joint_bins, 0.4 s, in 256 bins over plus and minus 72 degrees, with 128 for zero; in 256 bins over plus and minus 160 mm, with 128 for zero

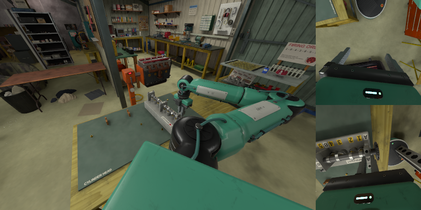R joints 92 135 -93 128 -91 91 114, 161 -607 194, -2 1 -100, -86 51 3, 13. L joints 160 55 -115 109 -43 110 -92, 377 296 574, -1 0 -100, -57 82 0, 110. Torso joints 716. Base. Head -66 38. Camera 87 -79 659, 32 -71 -62, -91 -41 0

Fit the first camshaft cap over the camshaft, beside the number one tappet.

128 128 125 128 126 126 128 0 128 128 128 128 128 128 128 255 128 128 128 128 128 128
